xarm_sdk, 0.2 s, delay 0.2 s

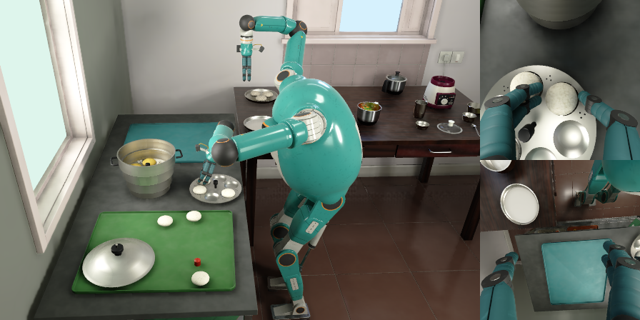R 245 -365 331, 0 0 -100, 0 100 0, 126, tips 0 -75 146, 12 74 147, -12 74 147. L 444 102 39, 41 10 -91, 4 -99 -9, 55, tips 0 37 145, 12 -34 146, -12 -36 147. Base. Camera 369 1680 1046, -4 -86 -51, -100 4 2
right.set_servo_cartesian([245.0, -364.8, 331.0, 180.0, 0.0, -180.0])
right.set_gripper_position(850)
right.move_thumb(0.0, -74.9, 145.6)
right.move_index(11.5, 73.6, 146.7)
right.move_middle(-11.5, 73.6, 146.7)
left.set_servo_cartesian([444.5, 102.1, 39.3, -174.1, -24.3, 0.1])
left.set_gripper_position(371)
left.move_thumb(0.0, 37.1, 145.3)
left.move_index(11.5, -33.8, 146.0)
left.move_middle(-11.5, -36.3, 146.6)
base.move(0.0, 0.0, 0.0)

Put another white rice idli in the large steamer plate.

right.set_servo_cartesian([244.8, -364.8, 331.3, 180.0, 0.0, -180.0])
left.set_servo_cartesian([454.0, 167.6, 65.7, -175.5, -19.0, 1.5])
left.set_gripper_position(380)
left.move_thumb(0.0, 37.7, 145.4)
left.move_index(11.5, -35.8, 146.0)
left.move_middle(-11.5, -36.0, 146.7)
base.move(0.0, 0.1, 0.0)
